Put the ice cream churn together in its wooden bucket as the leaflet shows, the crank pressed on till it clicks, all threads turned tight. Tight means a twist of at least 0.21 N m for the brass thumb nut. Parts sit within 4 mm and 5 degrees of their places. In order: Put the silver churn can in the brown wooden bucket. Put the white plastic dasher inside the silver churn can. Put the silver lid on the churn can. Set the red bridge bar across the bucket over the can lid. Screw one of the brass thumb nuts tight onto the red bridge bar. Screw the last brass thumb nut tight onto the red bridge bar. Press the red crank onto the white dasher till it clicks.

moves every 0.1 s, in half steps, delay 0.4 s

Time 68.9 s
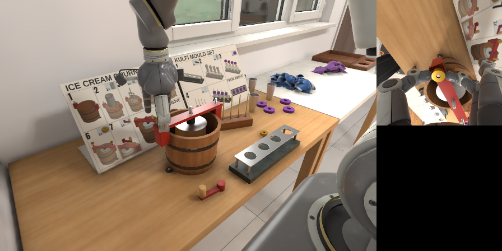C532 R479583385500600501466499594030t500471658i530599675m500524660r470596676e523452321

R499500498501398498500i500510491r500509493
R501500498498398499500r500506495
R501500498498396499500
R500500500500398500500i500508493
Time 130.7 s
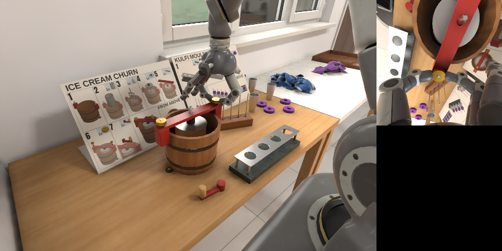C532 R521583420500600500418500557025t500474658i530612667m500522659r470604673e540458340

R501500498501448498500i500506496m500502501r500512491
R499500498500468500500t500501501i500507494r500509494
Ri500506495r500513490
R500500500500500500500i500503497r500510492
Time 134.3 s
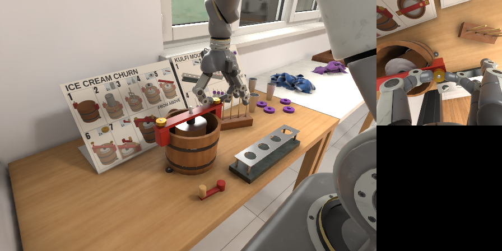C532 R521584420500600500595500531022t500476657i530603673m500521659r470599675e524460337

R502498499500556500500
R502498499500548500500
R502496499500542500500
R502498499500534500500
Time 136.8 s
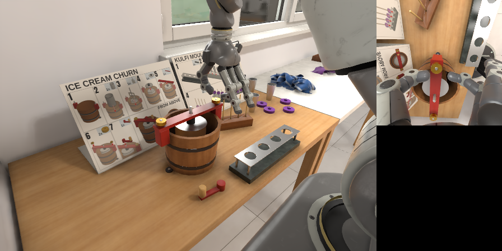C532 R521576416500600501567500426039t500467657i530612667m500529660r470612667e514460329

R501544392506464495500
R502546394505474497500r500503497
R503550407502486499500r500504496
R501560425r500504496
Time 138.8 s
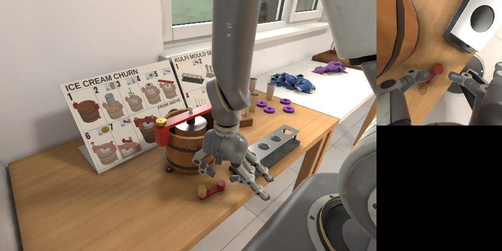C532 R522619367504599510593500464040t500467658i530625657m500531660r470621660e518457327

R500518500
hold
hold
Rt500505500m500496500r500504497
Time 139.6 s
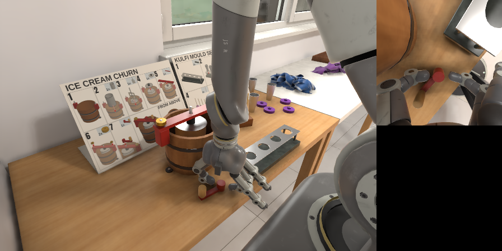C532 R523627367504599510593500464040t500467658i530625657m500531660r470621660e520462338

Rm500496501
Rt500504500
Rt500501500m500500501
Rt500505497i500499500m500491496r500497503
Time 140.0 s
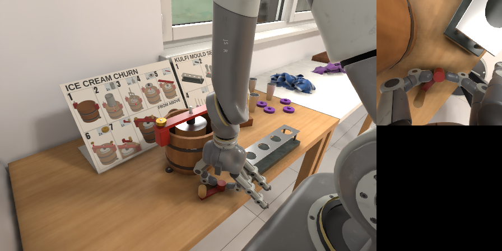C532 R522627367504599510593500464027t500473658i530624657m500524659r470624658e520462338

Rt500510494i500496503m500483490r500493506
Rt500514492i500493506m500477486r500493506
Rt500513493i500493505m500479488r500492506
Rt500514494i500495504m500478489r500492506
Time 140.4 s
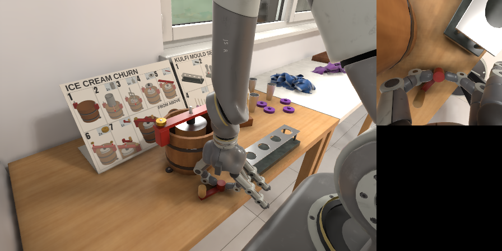C532 R522627367504599510593500464023t500474658i530623659m500521660r470625657e520462338

Ri500495503r500492506
Ri500494504r500492505
R500496500t500513494m500479489r500492505
R500478500500496500500t500512494i500494504m500480489r500492505
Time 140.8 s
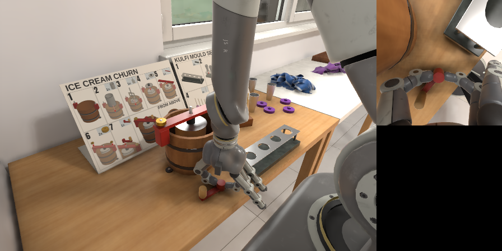C532 R522627367504599510593500464019t500476657i530614666m500519659r470618663e520462338

R500456500500488500500t500511495m500482490r500492505
R501436498498468499500t500510495m500483491r500493504
R501422498498450499500i500499500r500496502
R502416501500438500500i500501499e556448423
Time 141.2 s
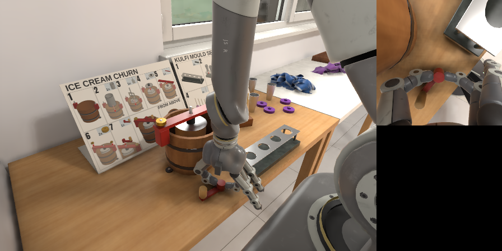C532 R522627367504599510593500464019t500477657i530608670m500519659r470608670e520462338

R502418501500432500500t500509496i500500499m500484492r500498501e569454429
R502422501498432499500i500497501e567464435
R500426500498432499500
R502430501498430499500i500494503
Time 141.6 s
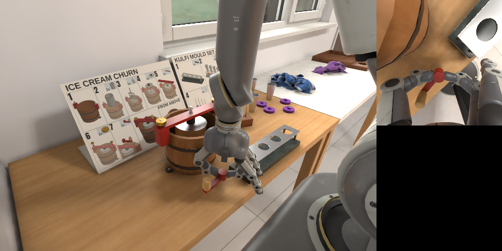C532 R522614367501599510599500486019t500476657i530603673m500519659r470600675e523453323

R502432501499430498500
R499434502499432498500i500495502r500499500
R498436501498432499500
R499438502498430499500i500498501r500499500
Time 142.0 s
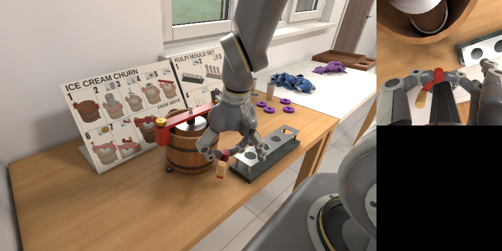C532 R522596367496599510593500538019t500476657i530601673m500519659r470598675e538445308

R501438502498430499500r500498501
R499438504498430499500
R496438507498432499500
R489440516498432499500
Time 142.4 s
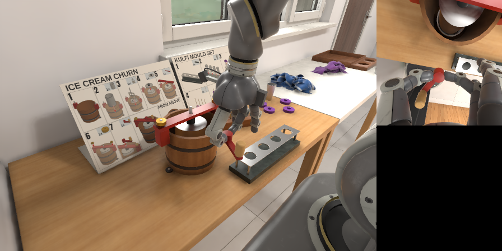C532 R523582367492599507560499580019t500476657i530595676m500519659r470597676e548442297

R484446525500432500500
R478460533501434498500
R471472541499436498500
R464488550499434498500
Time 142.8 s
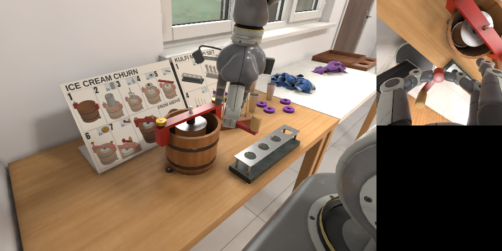C532 R522568368491600502511499599019t500476657i530595676m500519659r470595676e553441290

R460502557500432500500
R457512560500432500500
R456520562502432501500
R455528566502432501500
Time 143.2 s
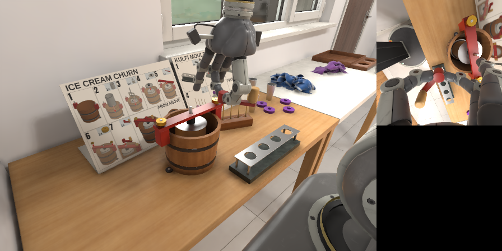C532 R518558374492600497461500592019t500476657i530595676m500519659r470595677e550441294

R455532566502436501500
R462538558502454501500
R470542543502472501500
R485538523502488501500
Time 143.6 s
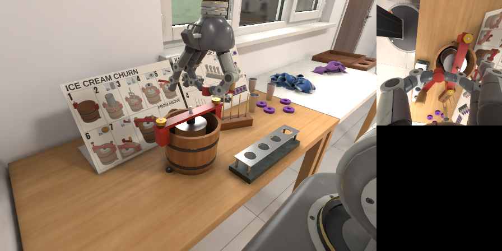C532 R508560387495600493420500560019t500476657i530595676m500519659r470595677e538445309

R495532509
R499520502
R501508498
hold
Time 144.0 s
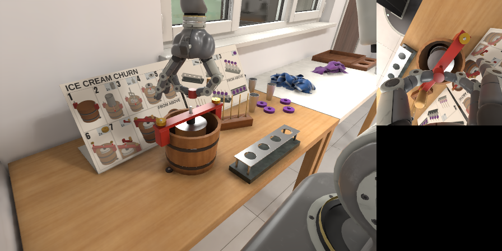C532 R500569400498600491404500528019t500476657i530595676m500519659r470595677e529452324

R500500500
hold
hold
hold
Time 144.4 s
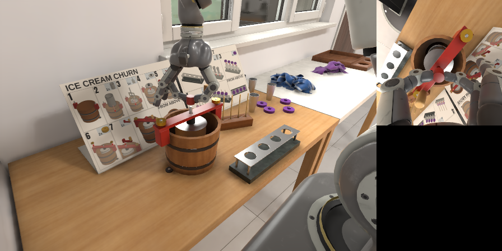C532 R499574401498600492404500527019t500476657i530595676m500519659r470595677e527453326

hold
R502504501
R502508501502500499500
R500510500
R500510500502500499500
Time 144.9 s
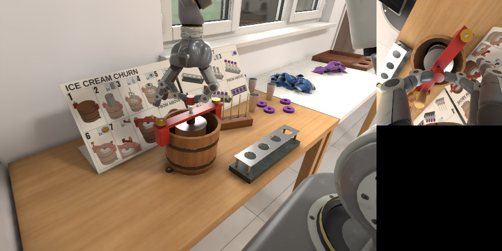C532 R499574401497600492404500527019t500476657i530595676m500519659r470595677e527453326

R500512500504500499500
R500510500
R500510500502500499500
R500512500
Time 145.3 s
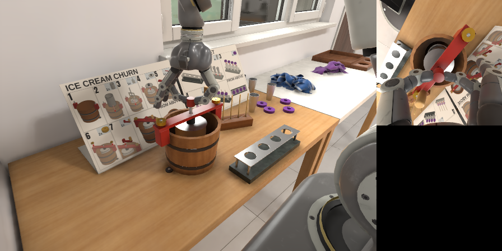C532 R499576401498600493404500527019t500476657i530595676m500519659r470595677e527453327

R500512500
R500510500
R500510500
R500510500
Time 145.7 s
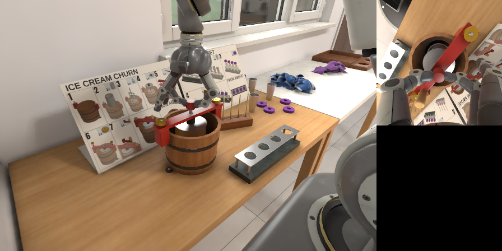C532 R499578401499600495404500527019t500476657i530595676m500519659r470595677e526454327

hold
hold
R500506500t500512495i500501499m500480489r500501499
R500510500t500519489i500503498m500469479r500503498
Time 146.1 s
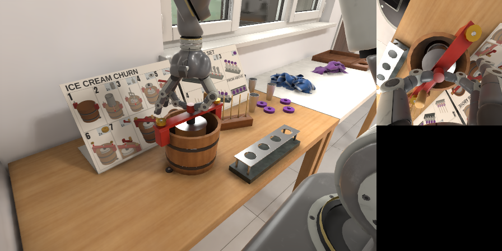C532 R499581401499600495404500527019t500476657i530595676m500519659r470595677e525454328

R500514500t500523486i500502499m500464474r500502499
R502518501t500525486i500501500m500464474r500501500
R502522499i500499501m500464475r500499501
R501526498t500524486i500498501m500464476r500498501
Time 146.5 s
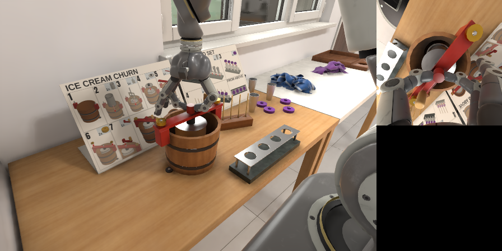C532 R499581401499600496404500527019t500476657i530595676m500519659r470595676e525455328

hold
hold
hold
R502514499
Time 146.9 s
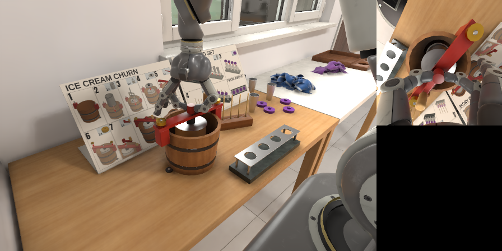C532 R499582401498600496404499527019t500477657i530596676m500519657r470596676e525455329

R502506499t500519490m500471484
R501500498t500507497m500489496
R501496498t500499500m500499500
R500494500t500498500m500501500
R500496500t500497499m500503499
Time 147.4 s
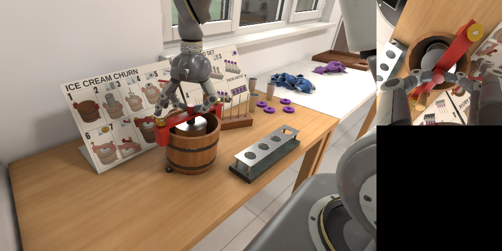C532 R499582401498600496404499527018t500477657i530595676m500518657r470595676e525455328

R500496500t500496499m500503499
R500492500i500508496m500504500r500508496
R500474500t500489501i500517491m500513501r500517491
R502454499t500488508i500517490m500520514r500517490
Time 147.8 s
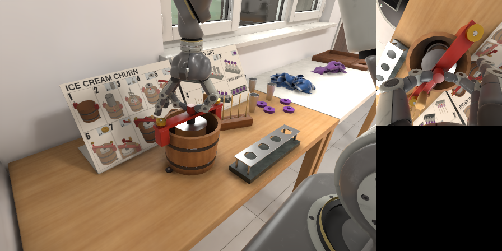C532 R499582401498600496404500527022t500475658i530595676m500520659r470595676e525455328

R507430492t500483517i500516489m500516516r500516489
R513416485502500499500i500514490m500512514r500512491
R519416479504500499500i500511491m500506507r500511491
R522424475505500497500i500507494r500508494
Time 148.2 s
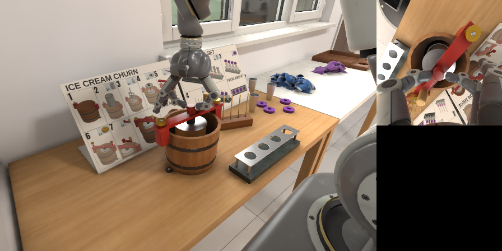C532 R499579401499600496404500527032t500470657i530602673m500525658r470602673e526454327

R521442477
R515458484502500499500i500502498
R507478492t500501499
R501494496
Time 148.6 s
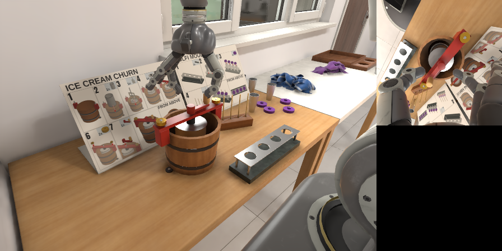C532 R502562398499600498404499527068t500453673i530621660m500544675r470620661e533448317

hold
hold
hold
hold
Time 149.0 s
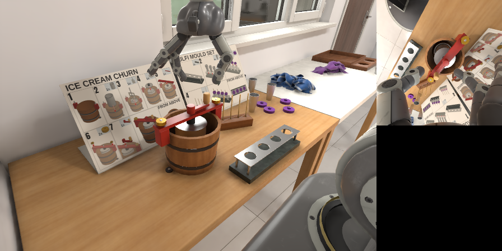C532 R505552395500600501404499527070t500453674i530624657m500546676r470624657e538445309

hold
hold
hold
hold
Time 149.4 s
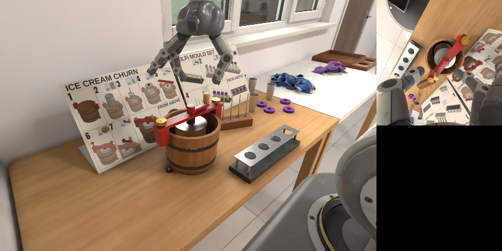C532 R505552395500600500404500527070t500453674i530624657m500546676r470624657e538445309

hold
hold
hold
hold
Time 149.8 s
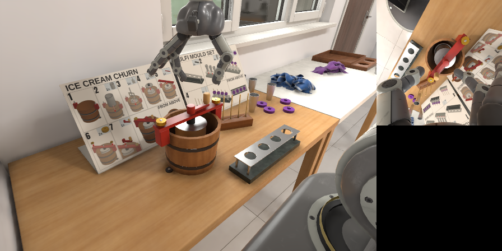C532 R505552395500600500404500527070t500453674i530624657m500546676r470624657e538445309

hold
hold
hold
hold
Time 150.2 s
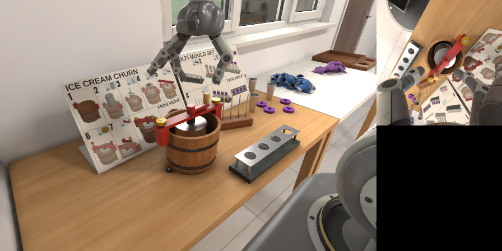C532 R505552395500600500404500527070t500453674i530624657m500546676r470624657e538445309

done
